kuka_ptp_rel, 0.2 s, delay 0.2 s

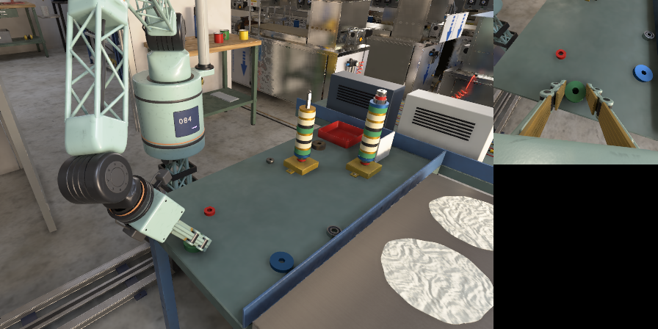R joints 37 62 81 25 67 27, 725 -365 30, -10 56 -82, 98 17 0, 53. Torso joints 162. Camera 1252 -669 609, -63 58 -52, 67 74 2

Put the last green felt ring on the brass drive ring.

PTP_REL {A1 -1.76, A2 -3.44, A3 4.76, A4 1.26, A5 -1.66, A6 0.39}
GRIP(43.3)
